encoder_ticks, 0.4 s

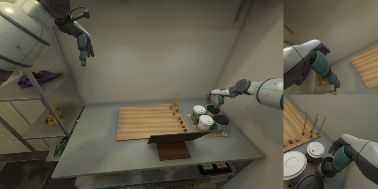R joints 99 70 -110 69 119 -34 -34, 736 -639 173, 2 0 -100, 95 32 2, 40, tips 22 28 153, 34 88 154, 9 89 154. L joints 91 39 -46 100 56 -103 43, 740 197 565, 0 0 -100, -100 0 0, 119, tips 22 14 152, 30 -130 154, 6 -130 154. Torso joints 550. Base. Camera 138 -10 746, 81 -10 -58, -12 -99 0
3178,2842,793,2838,3400,1656,1658,40,22,28,153,34,88,154,9,89,154,3080,2491,1521,3188,2686,871,2537,119,22,14,152,30,-130,154,6,-130,154,550,0,0,2048

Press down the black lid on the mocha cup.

3129,2830,814,2771,3480,1654,1558,40,21,29,153,34,88,154,9,88,154,3078,2491,1521,3189,2686,871,2537,119,22,14,152,30,-130,154,6,-130,154,550,0,0,2048
